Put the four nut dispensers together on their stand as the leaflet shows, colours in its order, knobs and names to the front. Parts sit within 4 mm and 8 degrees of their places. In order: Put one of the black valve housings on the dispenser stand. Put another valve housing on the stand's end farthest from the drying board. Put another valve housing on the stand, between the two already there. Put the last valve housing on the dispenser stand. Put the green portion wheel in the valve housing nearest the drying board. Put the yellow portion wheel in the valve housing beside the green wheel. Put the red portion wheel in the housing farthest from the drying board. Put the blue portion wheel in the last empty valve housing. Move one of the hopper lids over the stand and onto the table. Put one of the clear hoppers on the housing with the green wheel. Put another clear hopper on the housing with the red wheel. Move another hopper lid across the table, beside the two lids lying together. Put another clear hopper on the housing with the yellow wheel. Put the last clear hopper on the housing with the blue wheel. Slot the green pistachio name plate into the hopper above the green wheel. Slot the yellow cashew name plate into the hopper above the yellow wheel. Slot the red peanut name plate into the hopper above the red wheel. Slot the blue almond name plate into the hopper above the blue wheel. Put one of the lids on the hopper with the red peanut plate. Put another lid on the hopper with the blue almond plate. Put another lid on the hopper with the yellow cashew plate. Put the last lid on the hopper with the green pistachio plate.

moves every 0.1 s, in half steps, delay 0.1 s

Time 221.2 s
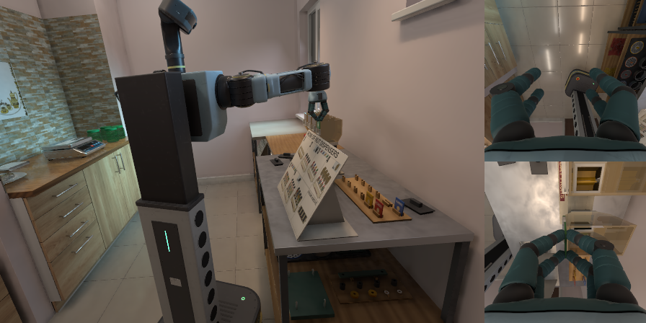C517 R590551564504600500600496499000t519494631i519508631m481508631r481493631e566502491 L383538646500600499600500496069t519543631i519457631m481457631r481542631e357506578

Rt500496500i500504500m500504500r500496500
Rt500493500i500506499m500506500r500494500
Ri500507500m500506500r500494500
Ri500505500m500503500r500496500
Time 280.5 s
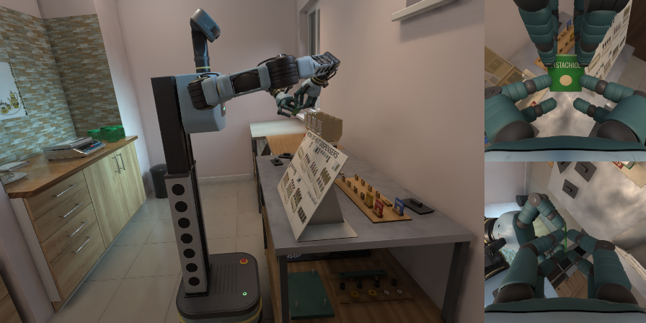C517 R564532546462575554543566439000t519493631i519509631m481509631r481493631e530496463 L560543552542566438418500443032t519525609i519477609m481480607r481519607e502504655

Rt500510495m500486493
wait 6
Lt500499500i500503499
Lt500499500i500499500
Lt500501501i500498501m500498500r500502500
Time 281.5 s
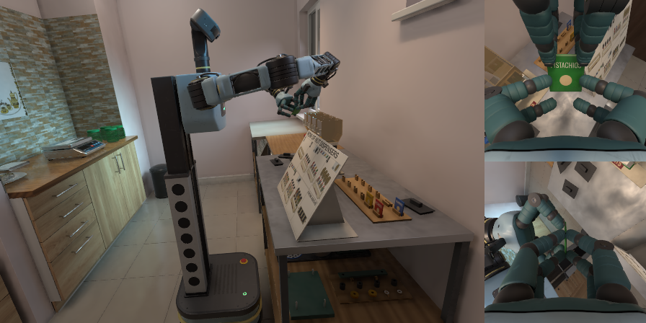C517 R564532546462575554543566439000t519494631i519508631m481508631r481494630e530496463 L560543552542566438418500443032t519525609i519477609m481480607r481519607e502504655

Lt500503502i500497502m500496501r500504501
Lt500510507i500492506m500490507r500511507
Lt500511509i500493506m500490508
Lt500511507r500509506
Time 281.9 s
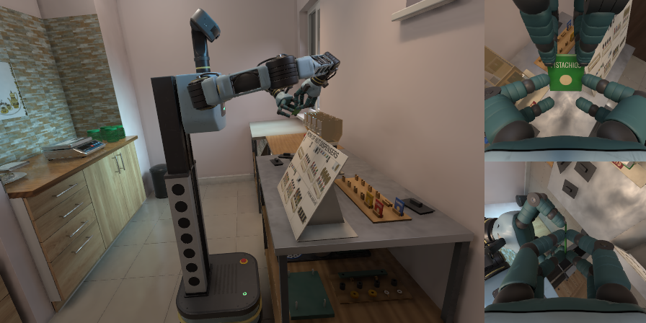C517 R564532546462575554543566439000t519494631i519508631m481507631r481493630e530496463 L560543552543566438418500443042t519530614i519472612m481475611r481525611e502504655

Lt500502501m500495503
Lt500497498
Lr500501501
Lt500498498
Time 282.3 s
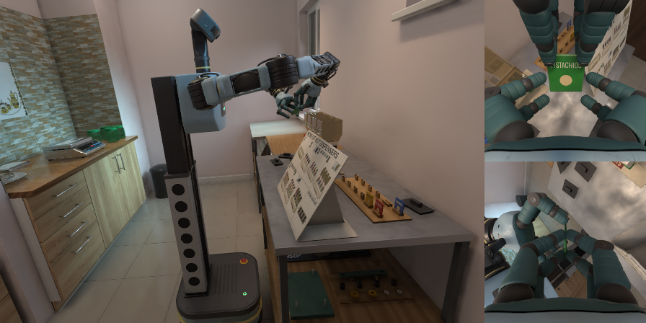C517 R564532546462575554543566439000t519494631i519508631m481507631r481493630e530496463 L560543552543566438418500443049t519533616i519468615m481469615r481531615e502504655

Lt500499499
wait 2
L494492506
L487484511
L478472524
L471462534
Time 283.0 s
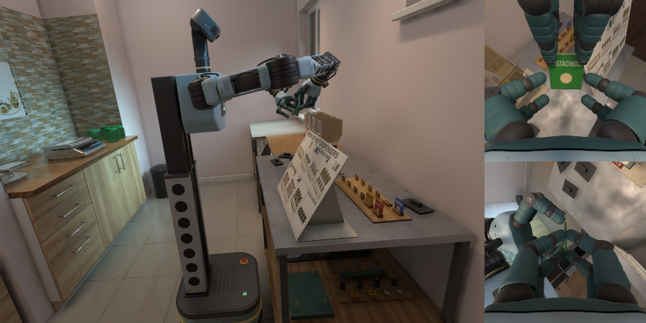C517 R564532546462575554543566439000t519494631i519508631m481507631r481493630e530496463 L559541553543566438418500443048t519532615i519468615m481468615r481532615e501504655

L469454542
L469452542
L473460534
L480470525
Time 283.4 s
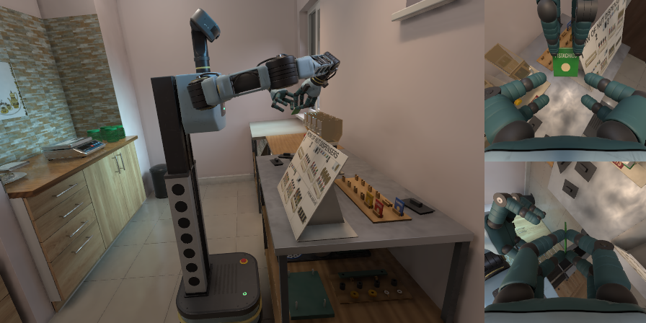C517 R564532546462575554543566439000t519494631i519508631m481507631r481493630e530496463 L555534560543566438418500443048t519532615i519468615m481468615r481532615e493503659

L487482513
hold
hold
hold
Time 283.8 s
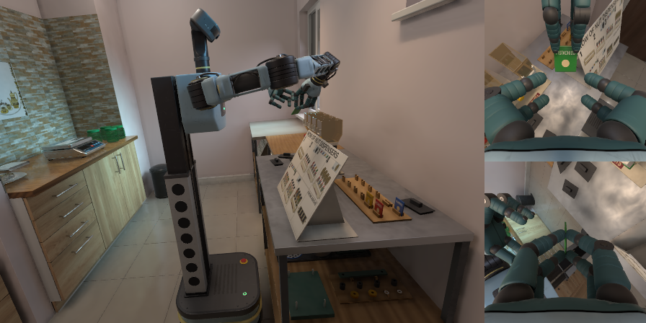C517 R564532546462575554543566439000t519494631i519508631m481507631r481493630e530496463 L553531563543566438418500443048t519532615i519468615m481468615r481532615e489503661

hold
B499500506
B498500516
L496498500 B497500529
R496498500 B496500540
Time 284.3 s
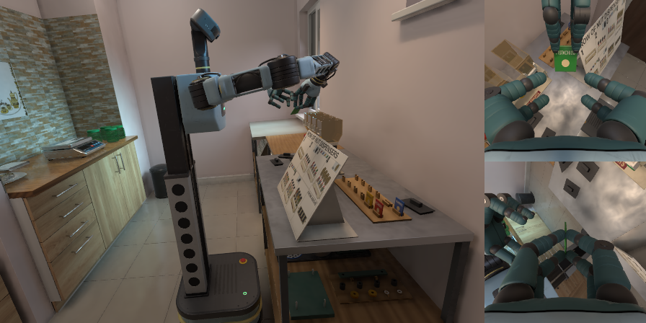C517 R563532550460575553544567440000t519494631i519508631m481507631r481493630e531496464 L552531566544566439419500441048t519532615i519468615m481468615r481532615e486503662

B494500550
B493500559
B492499567
B492499573
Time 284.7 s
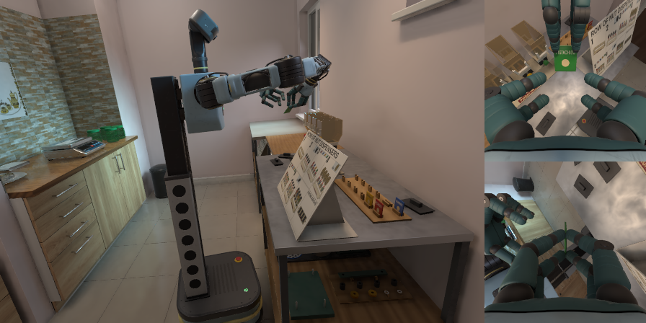C517 R558532568452575546553566447000t519494631i519508631m481507631r481493630e539496477 L543531582553566447429500429048t519532615i519468615m481468615r481532615e466503666

B491499578
B491500580
B490500581
B491499579
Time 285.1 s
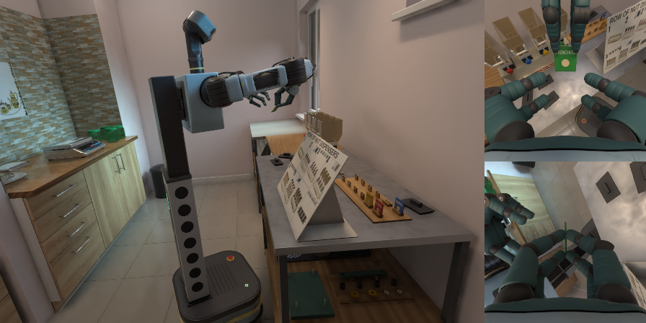C517 R544532591443575534564566461000t519494631i519508631m481507631r481493630e546496498 L527531602564566460447500415048t519532615i519468615m481468615r481532615e433503667

B491499576
L501498496500500500500 B492500571
B493500564
B494499556
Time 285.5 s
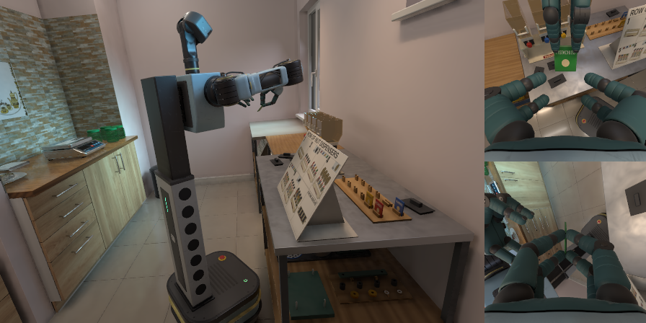C517 R527532611437575521571566476000t519494631i519508631m481507631r481493630e549496521 L508531617571566475467500406048t519532615i519468615m481468615r481532615e401503660

B494500546
B496500536
B497500524
B499500512
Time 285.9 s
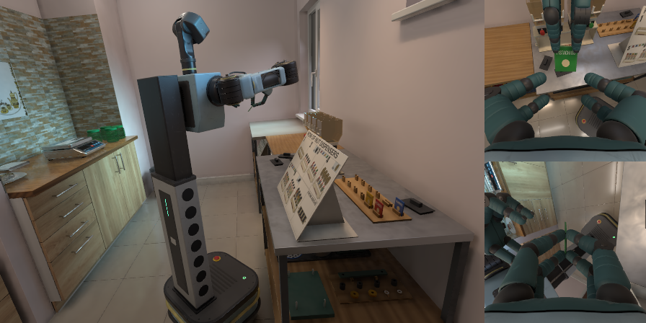C517 R515532620435575513573566485000t519494631i519508631m481507631r481493630e548496536 L495531625574566484479500402048t519532615i519468615m481468615r481532615e382503653

hold
hold
hold
hold
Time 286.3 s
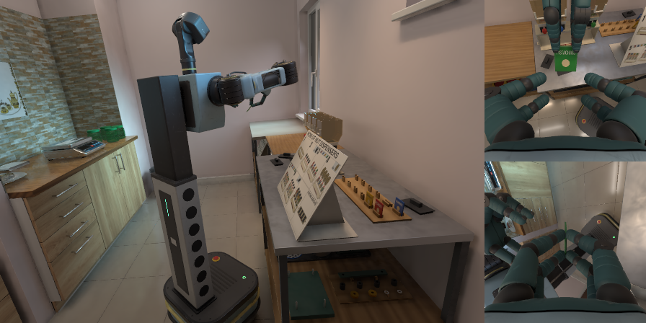C517 R514532621435575512573566486000t519494631i519508631m481507631r481493630e548496538 L494531625574566485480500402048t519532615i519468615m481468615r481532615e380503651

hold
hold
hold
R511500488500500497500
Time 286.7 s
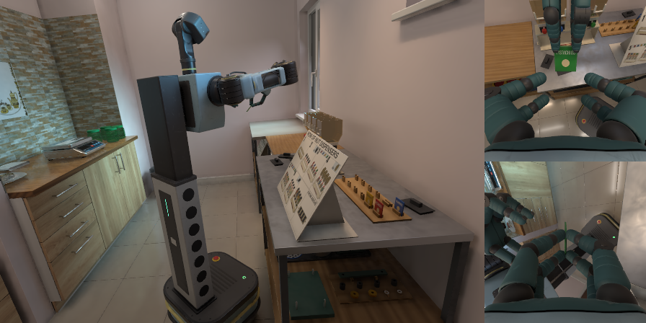C517 R514532621435575512573566486000t519494631i519508631m481507631r481493630e548496538 L494531625574566485480500402048t519532615i519468615m481468615r481532615e380503651

R523500477500498494500 L502500496
R548504458498496489500 L509500489
R569508439497494481500 L520502480500502497500
R590512423496492474500 L543510464499502493500
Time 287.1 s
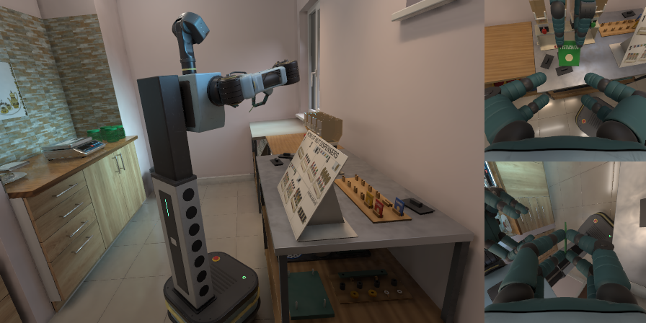C517 R518532617438577511576563486000t519494631i519508631m481507631r481493630e549496535 L495531625574566485480500402048t519532615i519468615m481468615r481532615e380503652

R600516414495490467500e520480442 L564520449498502489500
R606520409494488463500e518478439 L580534434495504483500
R609520406494488460500e517480437 L589544426496506480500
R609522406494486460500t500508496i500486493r500513493e514484437 L594552422494506476500
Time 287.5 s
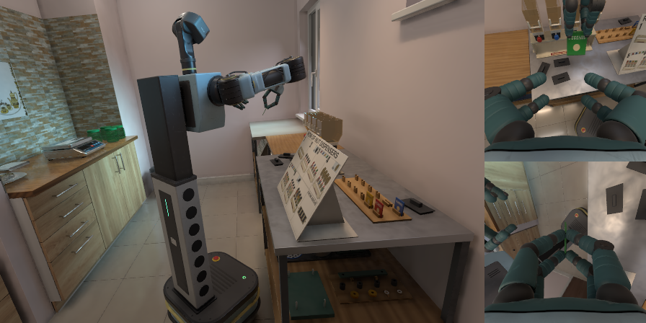C517 R535535604452587507587549489000t519494631i519508631m481507631r481493630e553493525 L506535617577561483479500402048t519532615i519468615m481468615r481532615e390503655

R606522406494486457500e511486434 L597556419495508473500
R606522406494486457500e510490433 L597558419495508473500
R605524407496486456500e507494430 L596558418493508471500
R606524409497488457500e506500428 L594558419493506471500
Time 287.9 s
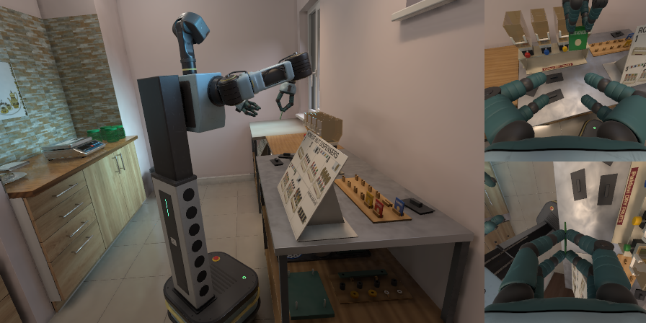C517 R553539589473596502596527495000t519494631i519508631m481507631r481493630e555491514 L522544605584550478474500403048t519532615i519468615m481468615r481532615e408511657

R606526409498488459500e504506427 L595560421492506473500e589624456
R608526407499488463500e502510426 L595560421492506473500e577642437
R603526408499490466500e499514429 L594562422492506473500e566652415
R594526416499492474500e498516440 L594564425492506473500e557650396
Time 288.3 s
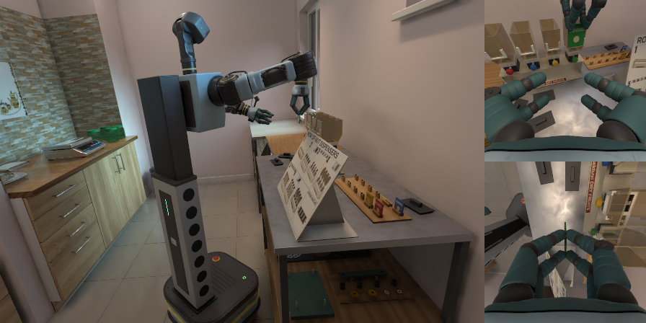C517 R572544574494600501600506501000t519494631i519508631m481507631r481493630e556491501 L538554591589536472470500405048t519532615i519468615m481468615r481532615e424529651

R579524430498494483500e497516454 L592564426492506473500e551638380
R562520453499496490500 L594564428492504475500e553616370
R547514474 L592564429491504478500e556590367
R535510491 L586560432494502481500e560560375
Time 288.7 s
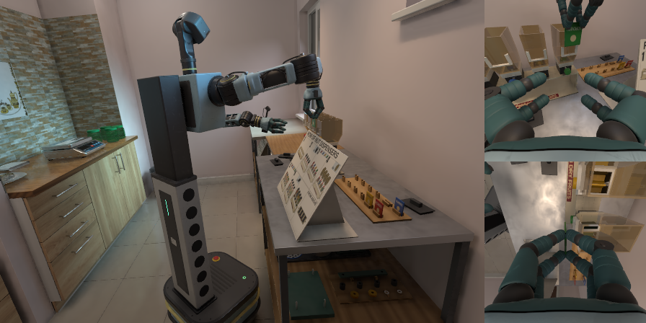C517 R585548564504600501600496504000t519494631i519508631m481507631r481493630e555494492 L555564579592522467466500406048t519532615i519468615m481468615r481532615e434551634

R526508499 L577552437495502486500e559536389
R516504500 L558540451
L539526466
L521514481
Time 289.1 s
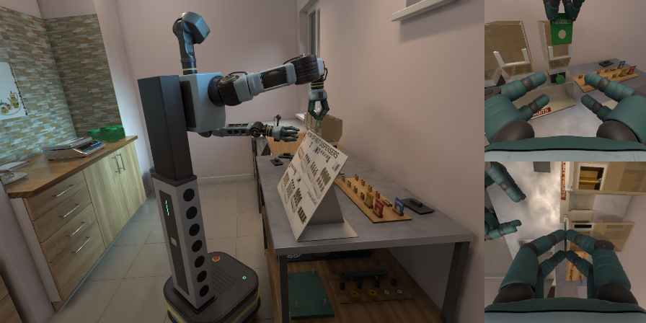C517 R590549563504600500600496505000t519494631i519508631m481507631r481493630e556495493 L568572569592514464464500407048t519532615i519468615m481468615r481532615e444558616

hold
hold
hold
hold
hold
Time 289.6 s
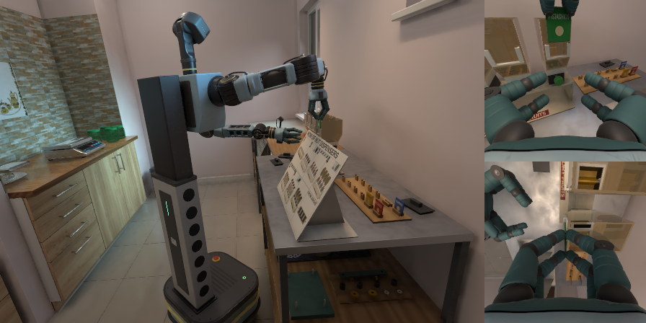C517 R590549563504600500600496505000t519494631i519508631m481507631r481493630e556495493 L570573567593514465465500406048t519532615i519468615m481468615r481532615e446558612

R497498500
R494498502 L496498501
L496498504
hold
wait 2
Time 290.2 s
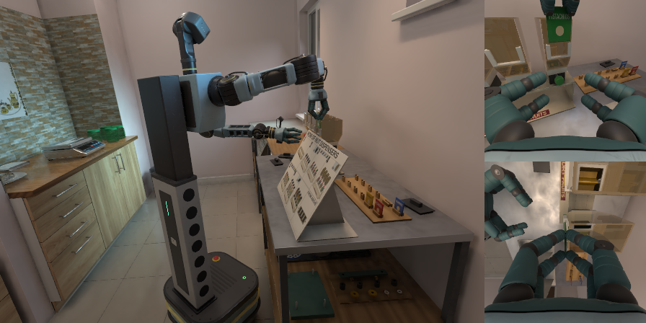C517 R590549563504600500600496505000t519494631i519508631m481507631r481493630e556495493 L570573568593514465465500406048t519532615i519468615m481468615r481532615e446558612

R497498500
hold
R499498501
R500498503499502499500
hold
R500500503497504500500
R501500501499504501500
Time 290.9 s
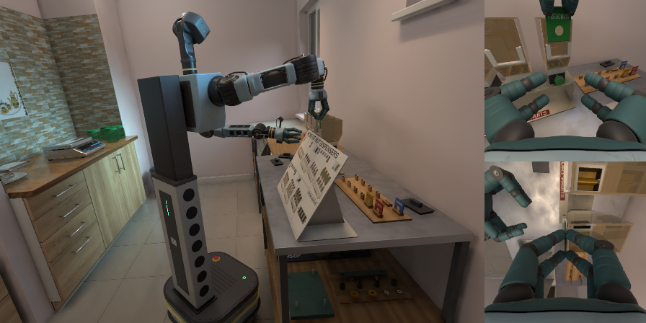C517 R590549564505600500600495504000t519494631i519508631m481507631r481493630e556495494 L570573568593514465465500406048t519532615i519468615m481468615r481532615e446558612

R501502501
R500504500
R497506500500500503500
hold
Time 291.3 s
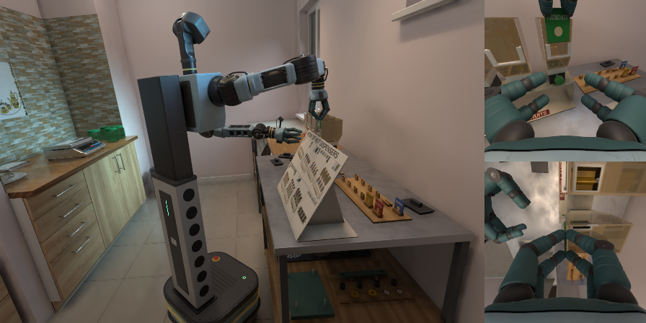C517 R591550564504600499600496502000t519494631i519508631m481507631r481493630e556495495 L570573568593514465465500406048t519532615i519468615m481468615r481532615e446558612

R497502500
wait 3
Rt500504498i500493497m500493497r500507497
Rt500499500i500499500m500499500r500499500
Rt500498500i500502500m500502500r500498500
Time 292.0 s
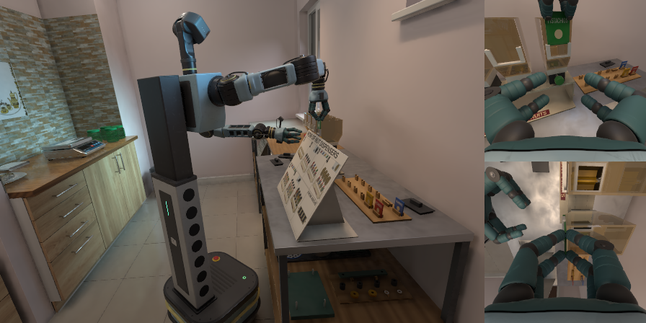C517 R591551564503600499600497502000t519493631i519508631m481508631r481492630e556495495 L570573568593514465465500406048t519532615i519468615m481468615r481532615e446558612

Rt500496500i500504500m500504500r500496500
Rt500494500i500506500m500506500r500494500
Rt500494500i500506500m500506500
Rt500496500i500503500m500504500
hold
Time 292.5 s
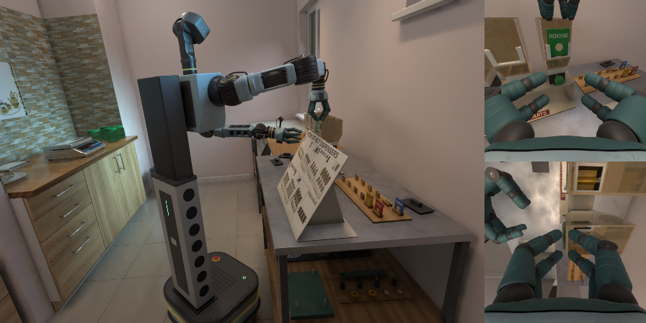C517 R591551564503600499600497502010t519487631i519513631m481513631r481487631e556495495 L570573568593514465465500406048t519532615i519468615m481468615r481532615e446558612

hold
hold
E492499
E470496
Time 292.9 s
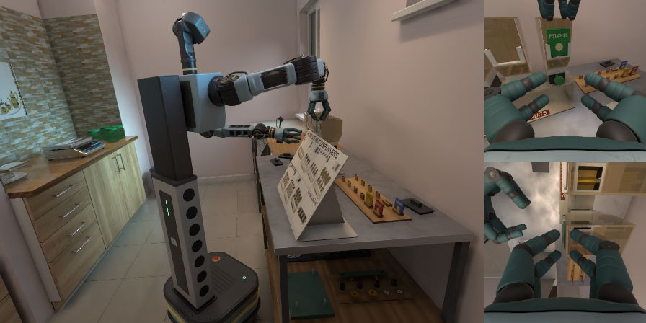C517 R591551564503600499600497502013t519485631i519514631m481515631r481485631e556495495 L570573568593514465465500406048t519532615i519468615m481468615r481532615e446558612

E437491
E403487
E377483
E364482
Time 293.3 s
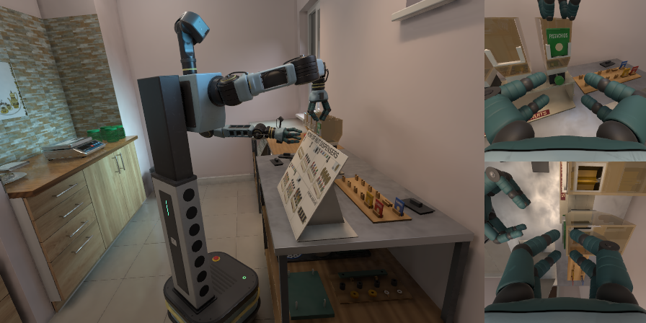C517 R591551564503600499600497502013t519485631i519514631m481515631r481485631e556495495 L570573568593514465465500406048t519532615i519468615m481468615r481532615e446558612

E367482
E386485
E419489
hold
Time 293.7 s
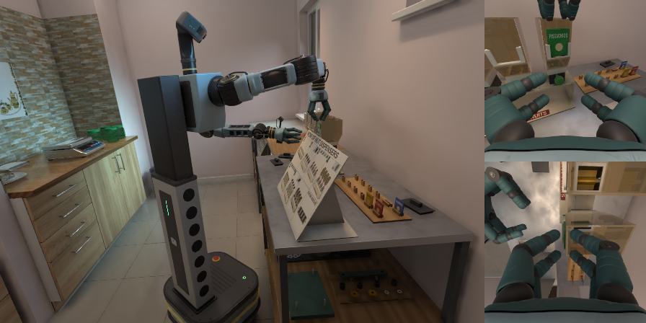C517 R591551564503600499600497502013t519485631i519514631m481515631r481485631e556495495 L570573568593514465465500406048t519532615i519468615m481468615r481532615e446558612

hold
hold
hold
hold
hold
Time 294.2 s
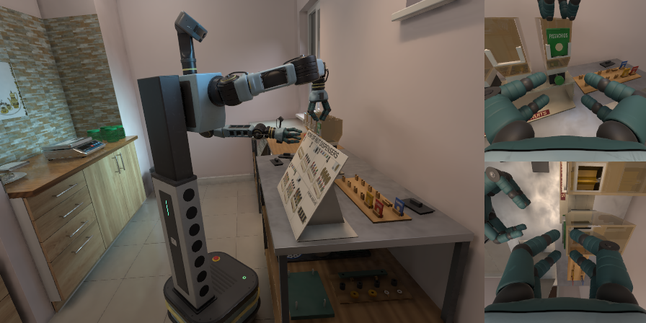C517 R591551564503600499600497502013t519485631i519514631m481515631r481485631e556495495 L570573568593514465465500406048t519532615i519468615m481468615r481532615e446558612

hold
R496486500t500498500i500503500m500502500r500498500
R498474494
R504468468
R509472431500500502500i500501500
R515486397
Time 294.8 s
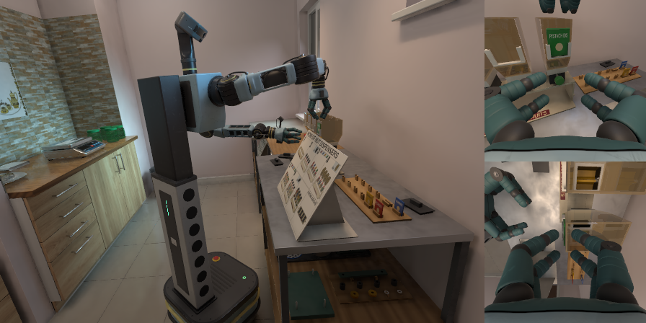C517 R591548563503600499600497502017t519483631i519517631m481516631r481484631e556494494 L570573568593514465465500406048t519532615i519468615m481468615r481532615e446558612

R515504375500500504500
R516524366
R516542366498500504500
R517556372498500504500
